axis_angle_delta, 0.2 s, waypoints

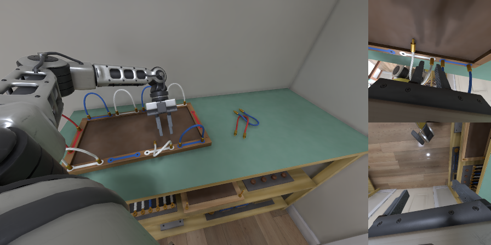R 301 -290 1054, 0 0 -100, 56 83 0, 110. L 376 326 920, -35 -44 -82, 75 -66 3, 28. Base. Head 35 41. Camera 108 49 1301, 61 44 -66, 58 -81 0

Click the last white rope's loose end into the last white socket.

right position: 0.0 0.1 0.0; rotation: 0.81 -0.40 0.43 0.3
left position: -0.4 0.5 0.5; rotation: 0.71 -0.70 -0.10 9.3
base: 0.0 0.0 0.0
head: -0.5 -0.1
